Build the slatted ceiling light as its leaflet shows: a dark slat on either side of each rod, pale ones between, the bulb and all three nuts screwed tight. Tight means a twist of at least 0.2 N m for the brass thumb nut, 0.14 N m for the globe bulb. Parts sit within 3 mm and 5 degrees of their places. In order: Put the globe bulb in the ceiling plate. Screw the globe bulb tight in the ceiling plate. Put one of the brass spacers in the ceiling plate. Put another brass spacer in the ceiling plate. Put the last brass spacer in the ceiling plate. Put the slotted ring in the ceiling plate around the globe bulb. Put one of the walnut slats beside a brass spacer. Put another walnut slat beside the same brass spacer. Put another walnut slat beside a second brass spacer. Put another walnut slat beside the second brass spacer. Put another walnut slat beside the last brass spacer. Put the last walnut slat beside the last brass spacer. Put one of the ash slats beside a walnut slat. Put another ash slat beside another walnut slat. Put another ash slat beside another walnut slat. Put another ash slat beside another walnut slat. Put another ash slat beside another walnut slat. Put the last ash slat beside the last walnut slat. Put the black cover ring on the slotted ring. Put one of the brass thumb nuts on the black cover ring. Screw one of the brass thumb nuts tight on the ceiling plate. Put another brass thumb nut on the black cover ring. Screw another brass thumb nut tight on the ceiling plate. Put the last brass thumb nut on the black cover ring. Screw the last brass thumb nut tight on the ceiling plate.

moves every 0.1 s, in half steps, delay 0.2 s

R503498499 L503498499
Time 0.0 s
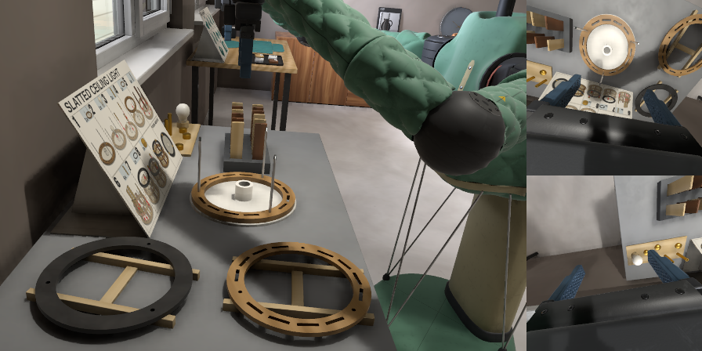C524 R473553635500600500507500400110e551550719 L492548484500600500507500400110e572546403

hold
L502498501
Re494498493 Le494500504
Re495494496 Le494496504
Re497492497 Le497492501
R504500501e497492497 Le497492501
Re499490497 L503500499e497490501
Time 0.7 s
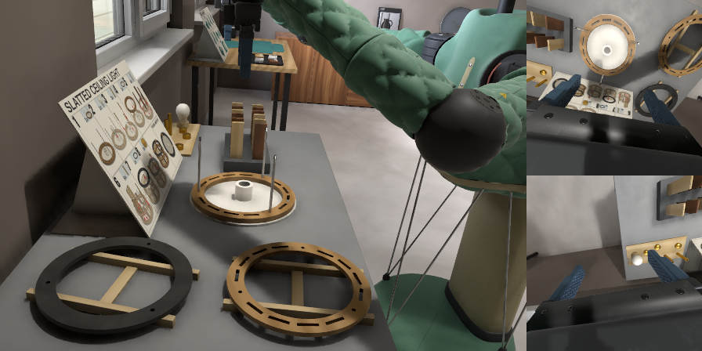C524 R473552635500600500507500400110e551549720 L492548484500600500507500400110e572545403

Re499484497 Le500486500
Re499482497 Le500484500
Re499482497 Le500484500
Re499478497 Le498482499
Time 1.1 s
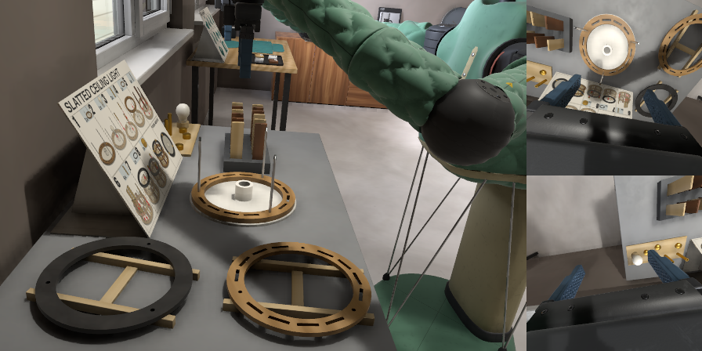C524 R473553635500600500507500400110e553545721 L492548484500600500507500400110e573542401

Re499478497 Le500480500
Re499480497 Le500480500
Re499476497 Le500478500
Re499480497 Le499482502
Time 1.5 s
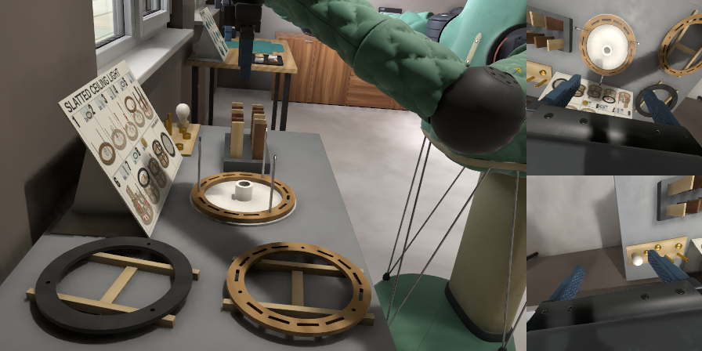C524 R473553635500600500507500400110e554541722 L492548484500600500507500400110e575537400

Re497480497 Le499480504
Re498482495 Le499482504
Re498480495 Le499482504
Re498476495 Le499476502
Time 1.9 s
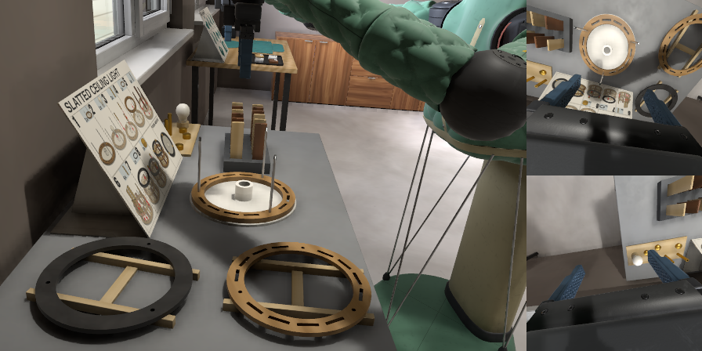C524 R473553635500600500507500400110e556535724 L492548484500600500507500400110e576531399

R503496499e498478495 Le497478503
Re496482494 Le496484505
Re494486493 L502496501e496488505
Re495490492 Le493490506
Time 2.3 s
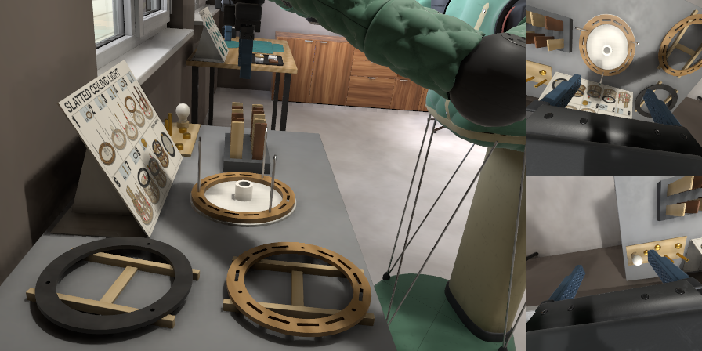C524 R473553635500600500507500400110e557530725 L492548484500600500507500400110e578526398

hold
hold
Re492498493 L504496499e493498506
hold
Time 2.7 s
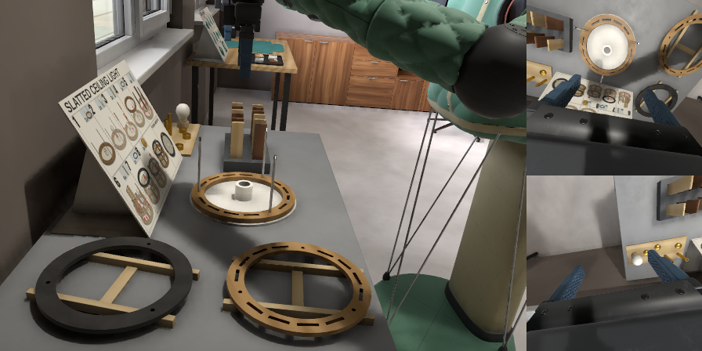C524 R473553635500600500507500400110e558527725 L492548484500600500507500400110e579523398

hold
hold
hold
hold
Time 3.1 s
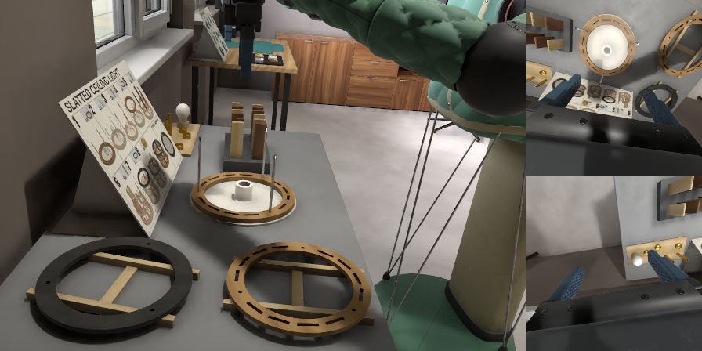C524 R473553635500600500507500400110e558526725 L492548484500600500507500400110e579522397

R517494511500502500500 L501476503
R533492525500504500500 L499454508500498500495e481470512
R556488544500506500500 L492440527500494500500e470438519
R571488556500508500500 L484446550500490500488e454442534
R580488565500510500500 L472470577500486500500e430474558
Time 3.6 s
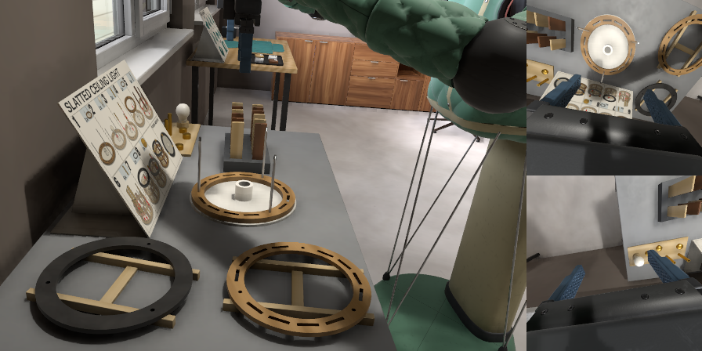C524 R476552637500600500506500400110e561525728 L491544485500600500508500400110e578520398

R582486568500510500500 L463496595500482500493e418496572
R584490567500510500500 L460522605500480500500
R583486564500508500500 L460530603499480502492
R582486562501508498500 L461536601499480502500
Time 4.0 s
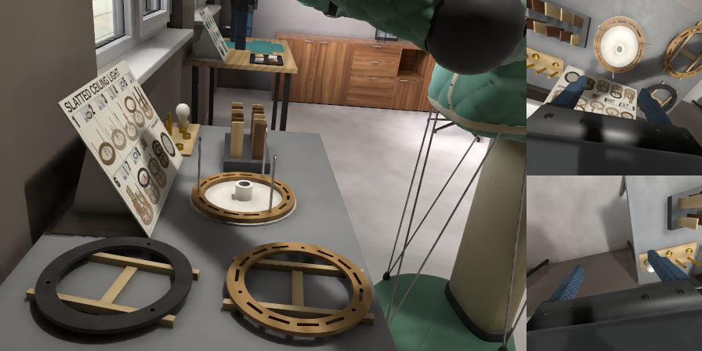C524 R492550650500600500500500400110e576523740 L486538499500600500517500402091e567512407

R576486555501508498500 L462536599499482502493
R561488544500508500500 L463536601502480501500e431514590
R540492530e537490516 L461536601502480501493
R520494514 L460534598501480503500
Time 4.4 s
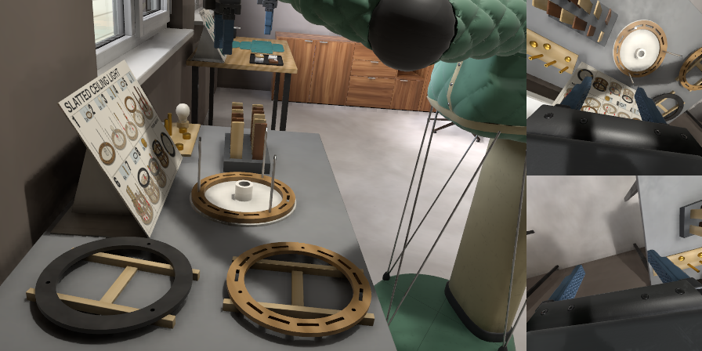C524 R508548663500600501494500400110e595519751 L477545521500600499531499405076e552515423

R508494503501502498500 L460536603501480503497
L462538599500480500500
R501496496500500500500 L462536599500482500500
L463534601501482503500
